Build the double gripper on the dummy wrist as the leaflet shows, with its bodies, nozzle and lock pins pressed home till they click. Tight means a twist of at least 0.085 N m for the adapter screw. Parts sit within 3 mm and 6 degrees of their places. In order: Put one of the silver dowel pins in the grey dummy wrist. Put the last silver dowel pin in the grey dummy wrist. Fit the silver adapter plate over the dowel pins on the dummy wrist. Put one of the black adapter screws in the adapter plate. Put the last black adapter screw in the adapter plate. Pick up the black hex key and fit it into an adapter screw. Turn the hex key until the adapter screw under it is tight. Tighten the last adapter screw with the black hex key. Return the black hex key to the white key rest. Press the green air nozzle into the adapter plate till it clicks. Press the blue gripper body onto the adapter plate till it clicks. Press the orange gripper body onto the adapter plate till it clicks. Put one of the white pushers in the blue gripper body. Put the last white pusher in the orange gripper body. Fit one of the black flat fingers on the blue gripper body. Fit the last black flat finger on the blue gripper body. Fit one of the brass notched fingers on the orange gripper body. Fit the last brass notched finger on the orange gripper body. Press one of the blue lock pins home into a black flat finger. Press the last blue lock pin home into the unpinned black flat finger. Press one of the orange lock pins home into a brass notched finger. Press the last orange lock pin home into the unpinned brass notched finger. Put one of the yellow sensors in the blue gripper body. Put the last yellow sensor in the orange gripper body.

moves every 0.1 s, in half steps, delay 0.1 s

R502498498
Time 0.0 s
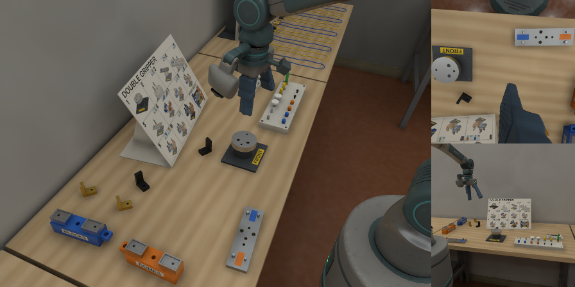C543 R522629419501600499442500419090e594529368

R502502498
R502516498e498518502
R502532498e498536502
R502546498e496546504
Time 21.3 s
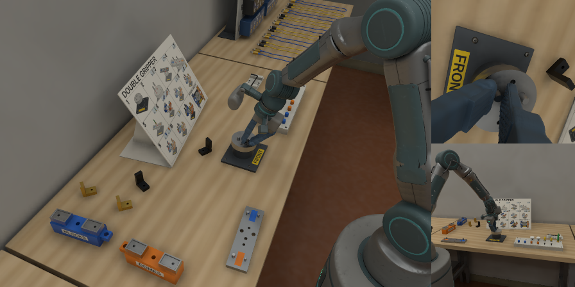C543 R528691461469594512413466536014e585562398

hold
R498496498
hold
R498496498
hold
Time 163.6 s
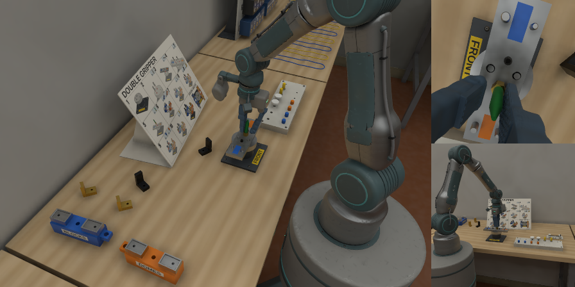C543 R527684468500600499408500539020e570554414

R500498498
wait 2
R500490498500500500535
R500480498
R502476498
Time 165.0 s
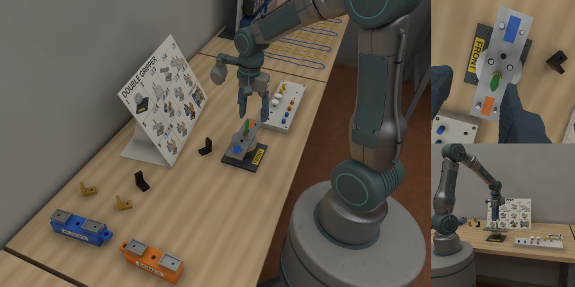C543 R525666466500600500407500536055e576551406

R428444441500470500500
R412466433500466500500
R409482429500464500500
R409494427498462500500
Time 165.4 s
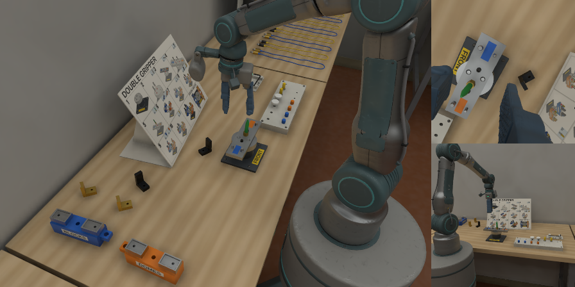C543 R510656454501600500401501516055e576550399

R407502426498462502500
R407510426498462502500
R409514427498462502500
R409516429498464502500
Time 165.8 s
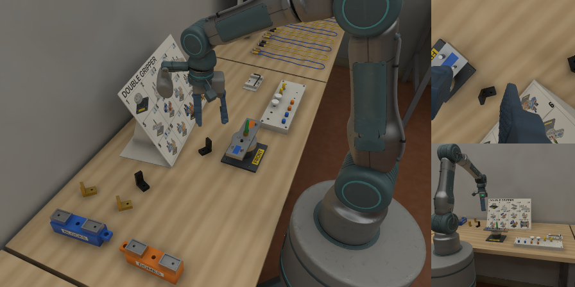C543 R488657437501600500401501485055e565552399

R409520429498464502500
R411524429500462502500
R411526429500462502500
R411526429498464502500
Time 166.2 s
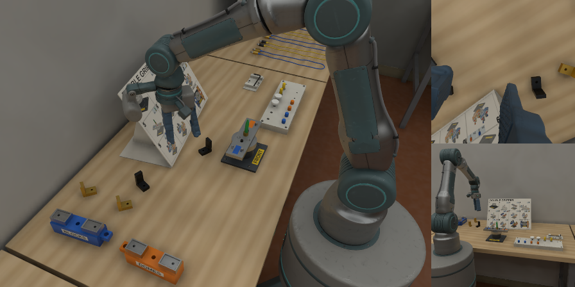C543 R472661425501600501407501463055e555555398

R410528431498464502500
R412532431498464502500
R412534431500464502500
R412536433500464502500
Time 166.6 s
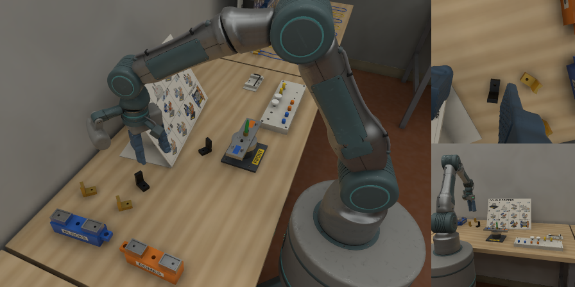C543 R453667410502600500420501440055e540562395

R412536433498464502500
R414538433498464502500
R414540433500464502500
R416544433500466502500
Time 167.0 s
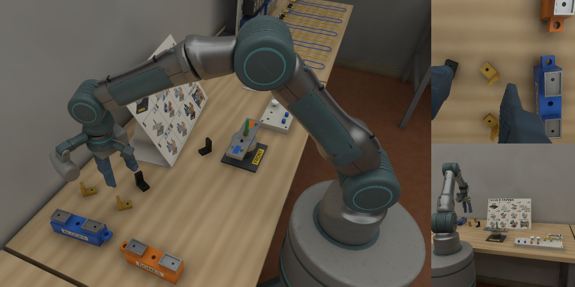C543 R435674396502600500438501422055e524574391

R416546435498466502500
R418548438498466502500
R423550442500468502500
R442548454500476502500
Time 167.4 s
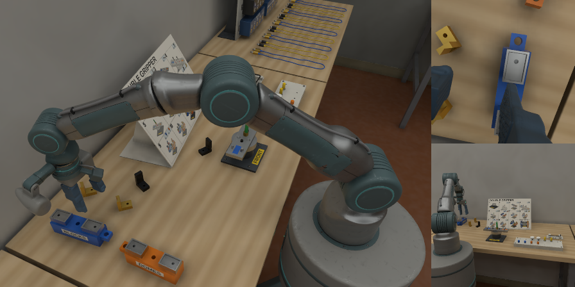C543 R417684382502600500459501409055e509590385

R463540468500484502500
R483522484498492504500
R496508496
R502498502
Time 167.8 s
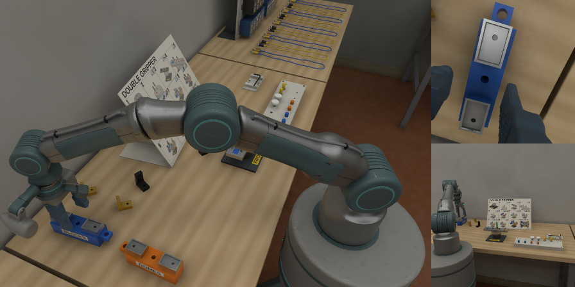C543 R410691376501600500469500405055e502603381

R502498502500500500500
R502498500
hold
hold
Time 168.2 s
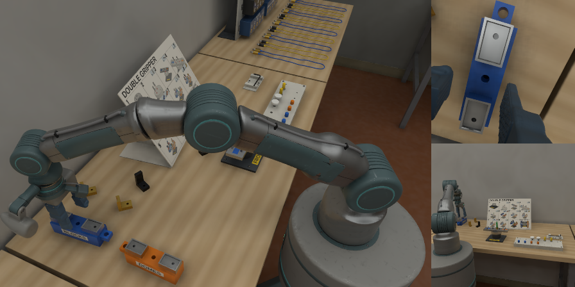C543 R410691376501600500469500405055e501604381

hold
R504496502
R506496503
hold
hold
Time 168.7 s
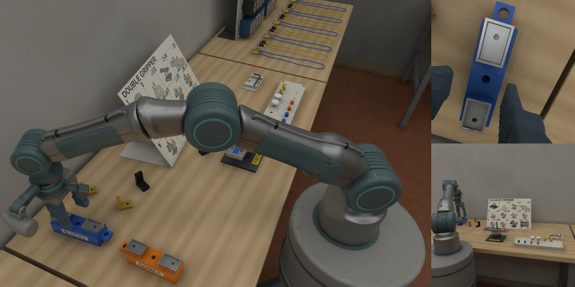C543 R410691377501600500469500405055e502603381

hold
R506512501500498500500
R508526499
R506536499
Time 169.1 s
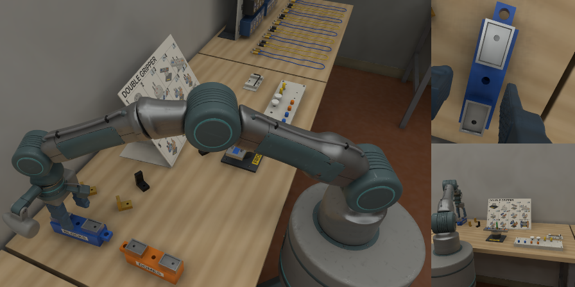C543 R410693377501600500469500405055e502603381

R502536498
R504536500
R504534500
R504526500500500502500
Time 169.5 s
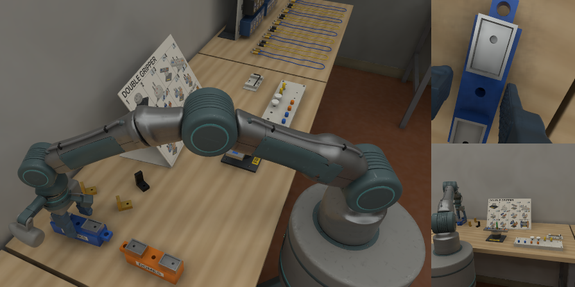C543 R410701376501600500469500405055e500606381

R504520500
R504514504
R503510506
R504504504
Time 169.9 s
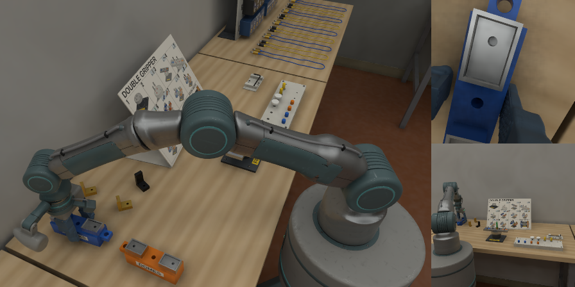C543 R410706377501600500469500405055e500608381

hold
hold
R504496500500500500460
R504496500500500500460
R504496500500500500460
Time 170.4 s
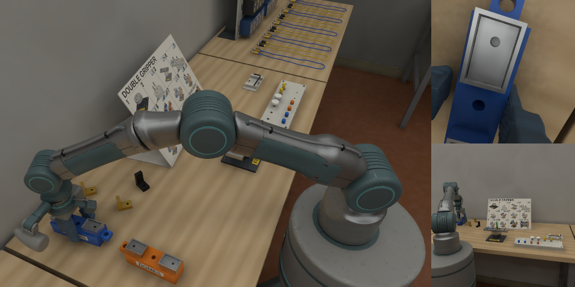C543 R411707377501600500469500405055e499608381

hold
R504496500500500500490
R504496500500500500490
R504496500500500500490
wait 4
R504486500
R504470502
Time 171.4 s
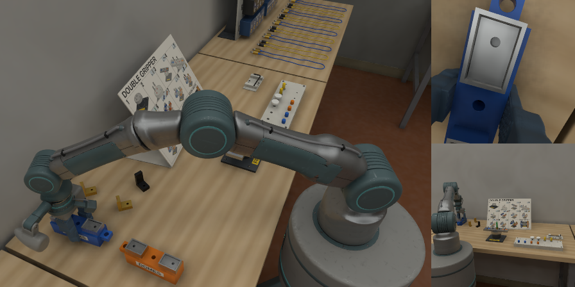C543 R411707377501600500469500405044e500608381

R509446507
R521426512
R542412522
R561412534
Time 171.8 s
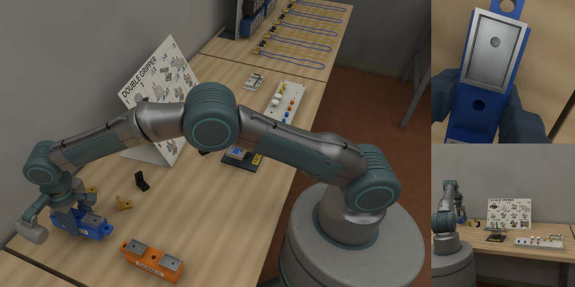C543 R412699378501600500469500405044e502602382

R574420544502502500500
R582430548
R585438551500502498500
R587442551
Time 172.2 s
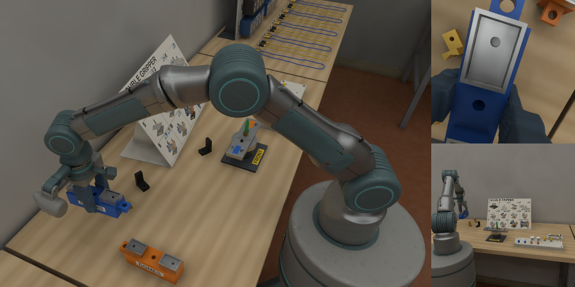C543 R428682388499600500469500405043e519579387

R589448553502502498500
R589452553502504498500
R591454553
R591458555
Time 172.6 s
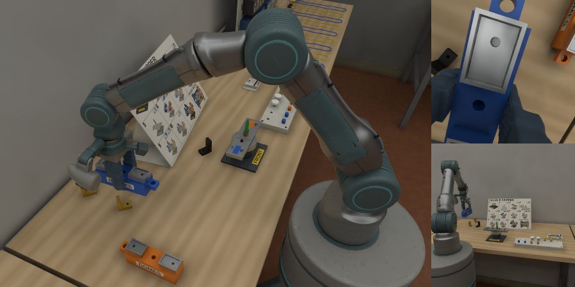C543 R444674397500600499467499406043e531568391

R593462557502502498500
R595464556
R595466556502502498500
R595470558
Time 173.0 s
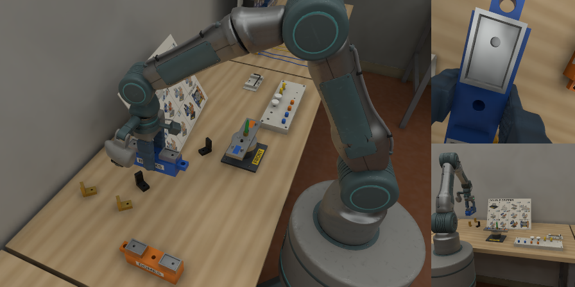C543 R463667409499600499466499406043e547559394

R595476558500504496500
R597478558
R597482558502502498500
R597486558
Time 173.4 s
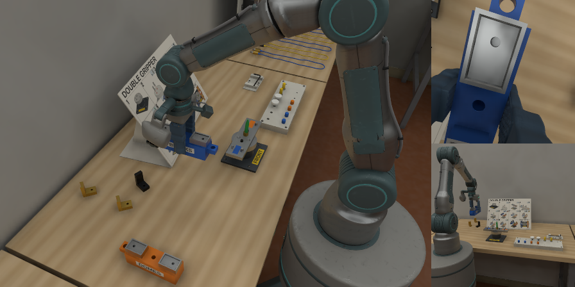C543 R485663422500600499464499407044e565551395

R597494558502502498500
R597502560
R595514558502504498500
R589526555
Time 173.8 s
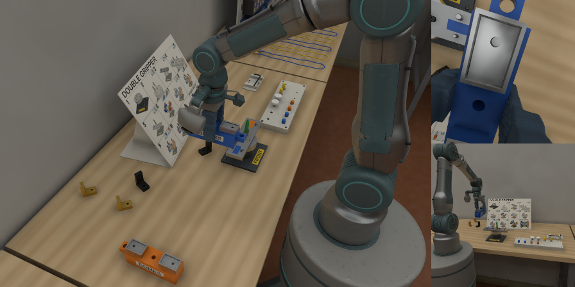C543 R504663434499600499463498407044e576549395

R576544546
R559560536502502496500
R536560520
R515548508
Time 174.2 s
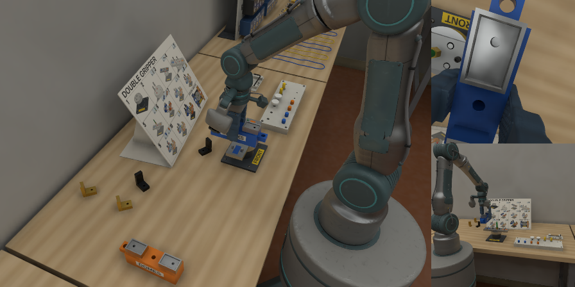C543 R517673442500600499461499408043e577549397

R504524502
R502506500
hold
hold
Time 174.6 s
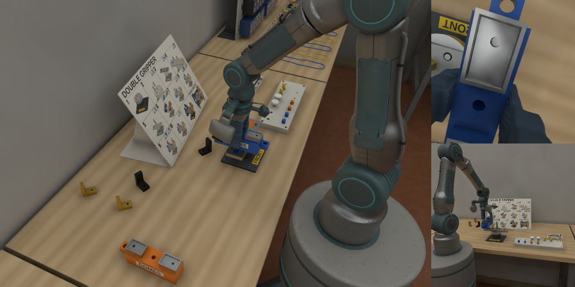C543 R519680443501600499461499408043e573550401

hold
hold
R500494498
R498494498
hold
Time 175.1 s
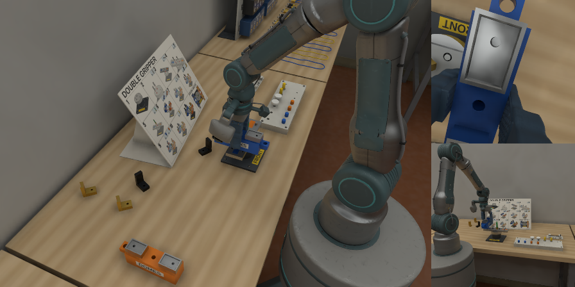C543 R519680443501600499461499408043e573550401

hold
R502494498502500500500
hold
R502498498
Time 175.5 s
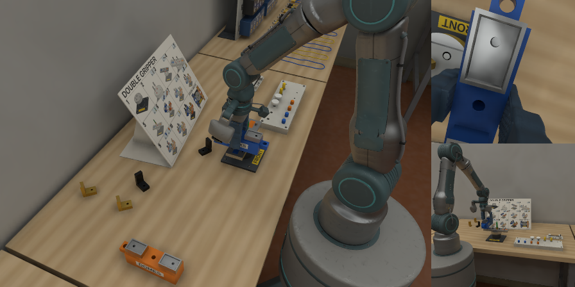C543 R519680443500600500461500408043e573550401

R502504498
R502508498502500498500
R502506498
R502504498
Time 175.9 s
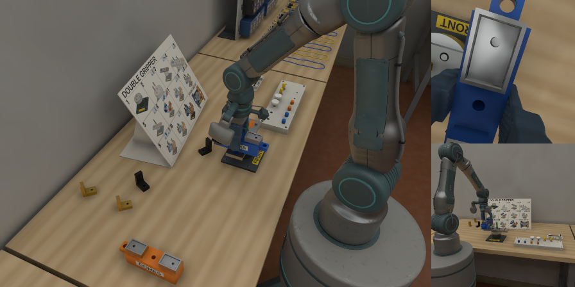C543 R519682443501600500461500408043e572551401

R502502500
R502500500
hold
hold
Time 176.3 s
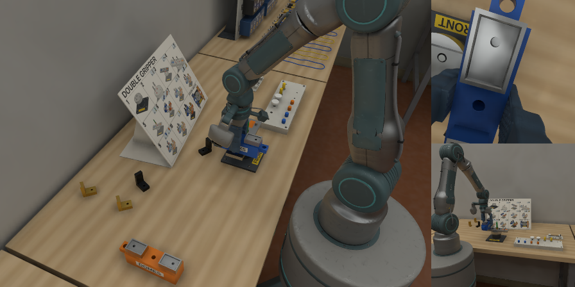C543 R519684443501600500461500408043e570551402

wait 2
R502498498
R502502498
R502504498
R502502498
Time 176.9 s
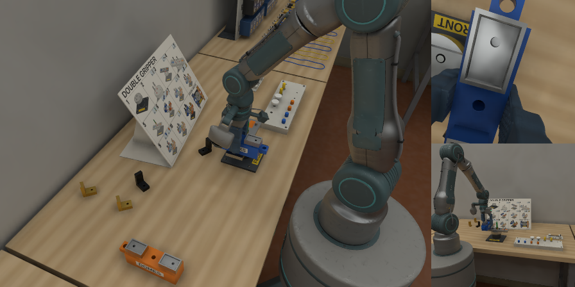C543 R519685443501600500461500408043e570551403

R502504498
R502508498
R502514498
R502518498
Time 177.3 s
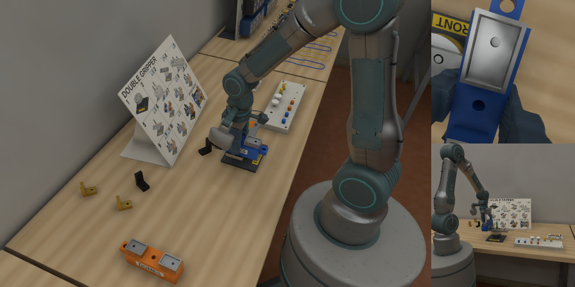C543 R519686443501600501461502408043e569552403

R502518498
hold
hold
R502504498
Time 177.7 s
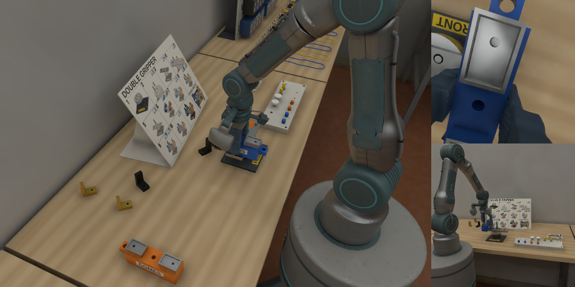C543 R519686443501600501461501408044e569552404

R502492498
R502490498
hold
hold
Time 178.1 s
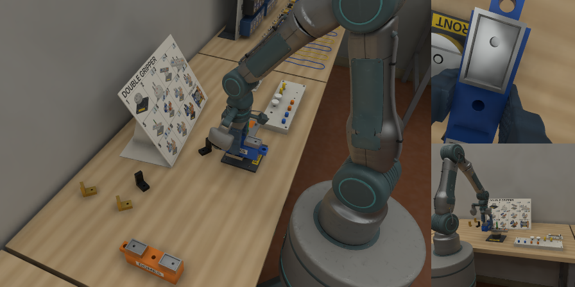C543 R519686443501600500461501408044e569552403

R502494498500500500510
R502494498500500500508
hold
hold
hold
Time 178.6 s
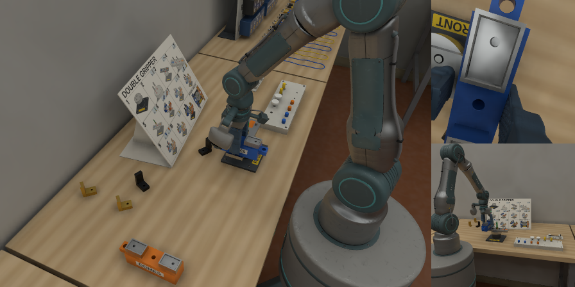C543 R519686443501600500461501408053e569552403

R500498496
R501498494
hold
hold
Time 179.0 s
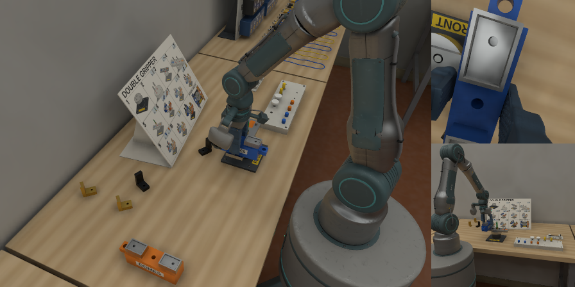C543 R519686443501600500461501408052e569552403

hold
R502490500500500500503
R502480498
R502476498
R500476498
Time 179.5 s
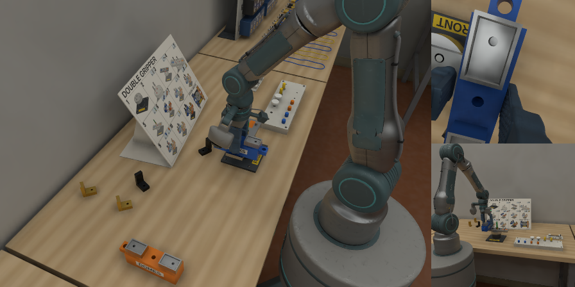C543 R519683443501600500461501408055e571551401

R500476500
R502472498
R502462498
R500450496
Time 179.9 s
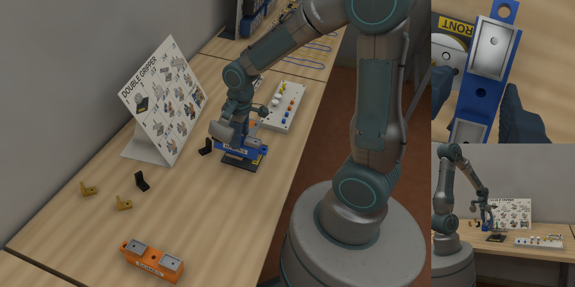C543 R519679443501600500461501408055e574550400

R491436485
R481428468
R465440444
R451460423
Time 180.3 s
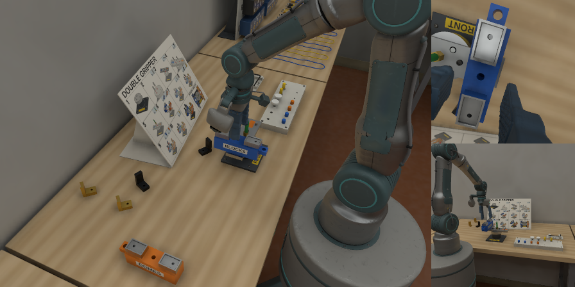C543 R516665438501600501461501408055e581548392

R442482412
R441496408498500502500
R441508406
R441514406498502502500
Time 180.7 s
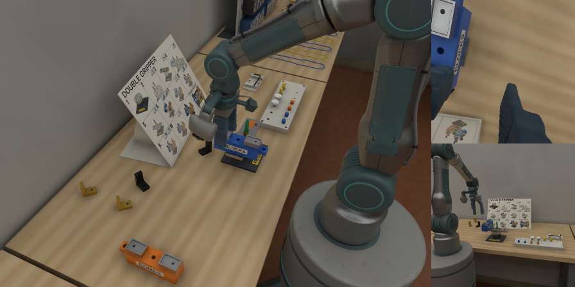C543 R506662423501600501461501408055e580548390

R441520408
R441524410
R443526410
R445530410
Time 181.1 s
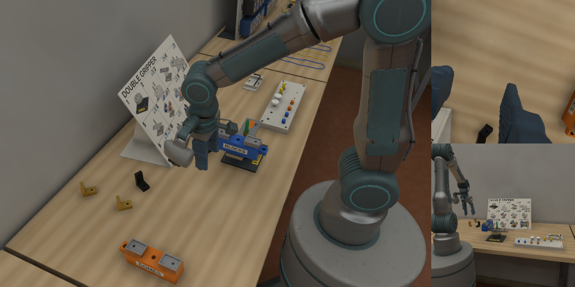C543 R492666401502600501460502408055e568550388

R445532410
R445534410
R444538412
R444540414
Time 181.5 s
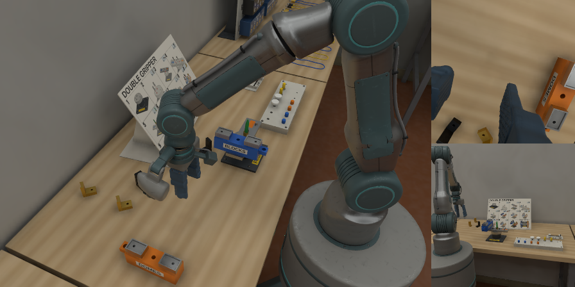C543 R482672385501600501460502408055e559553385

R444542414
R446544416
R450548419
R455550425498502502500
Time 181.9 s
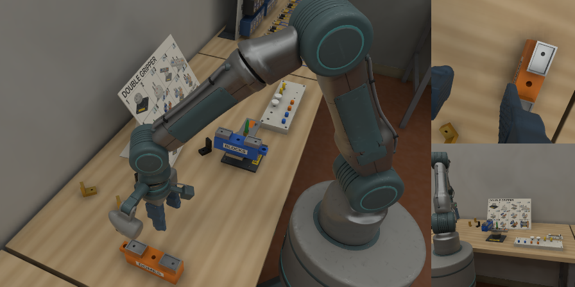C543 R468682365502600501460502408055e541562376

R466546442
R477538464
R490522483
hold
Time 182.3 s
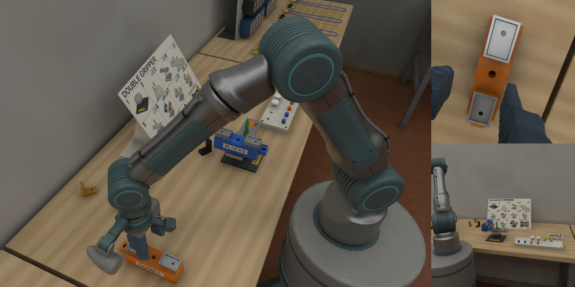C543 R462690355501600501459502409055e534567372

hold
hold
hold
hold
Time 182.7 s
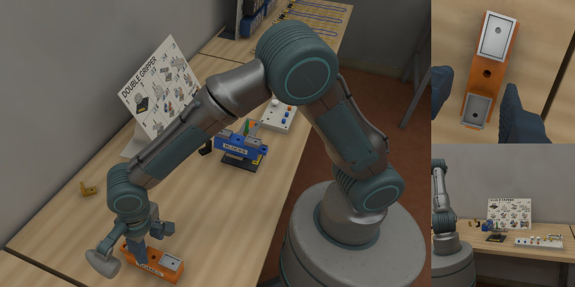C543 R461691354501600501459501409055e533567371

hold
R504498502
hold
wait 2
R513512495
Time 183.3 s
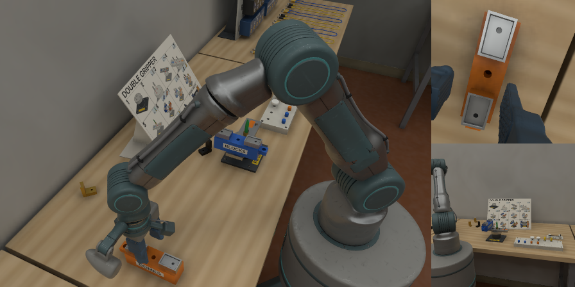C543 R461691354501600500459501409055e533567371

R519526492498498500500
R517536494
R506536499
R502536500
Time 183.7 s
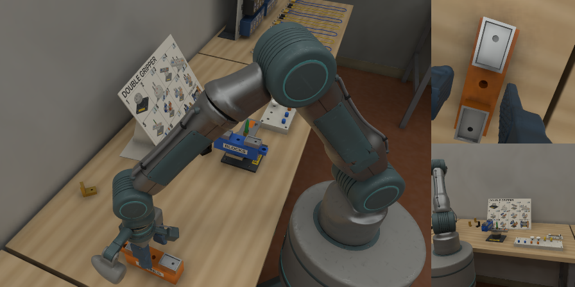C543 R464698353501600500460500408055e531569370

R502532500
R504528500
R504520500
R506514503
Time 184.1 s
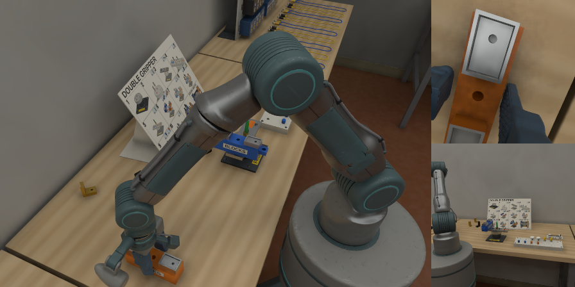C543 R464704353501600500460500408055e528572370

R505510507
hold
R502500502
hold
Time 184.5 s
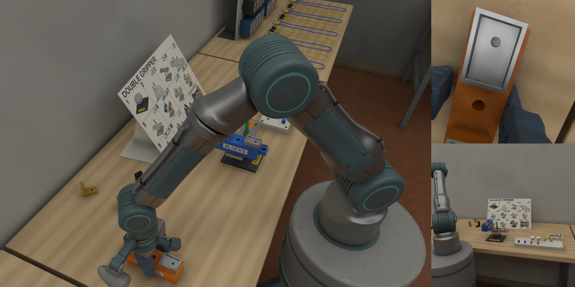C543 R464707354501600500460500408055e527573370

hold
R502496500500500502460
R502496500500500502460
R504496500500500500460
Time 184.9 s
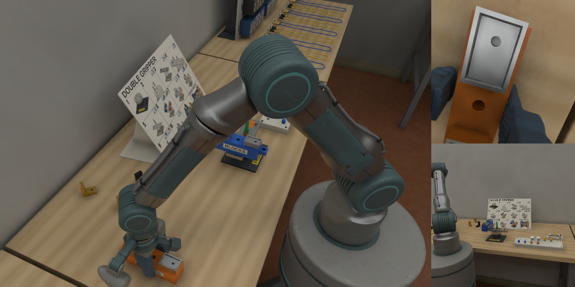C543 R464707354501600500460500408044e527573370

R504496500500500500490
R504496500500500500490
R502496500500500500490
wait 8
R502484500
R504468500500502500500
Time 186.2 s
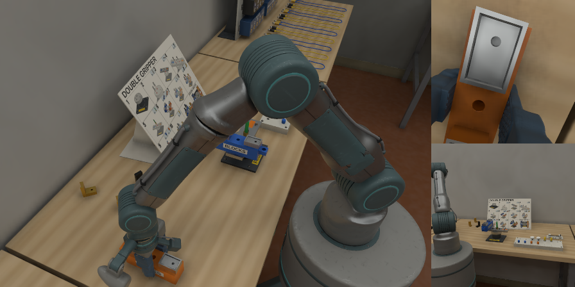C543 R464707354501600500460500408044e527573370

R507444509502506500500
R514424519502512500500
R524408541502526500500
R536404560500540500500
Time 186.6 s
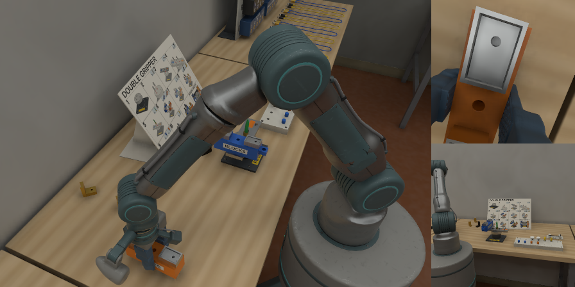C543 R465698355501600500456500410044e533568372

R545408575500550500500
R548414581502554498500
R552420586502558498500
R551424590502560498500
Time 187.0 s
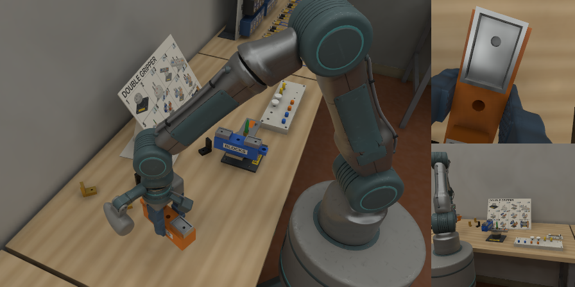C543 R474678372500600499425500434044e552556382

R555428594502562498500
R557432596502564498500
R557438596502564498500
R559442598502566498500
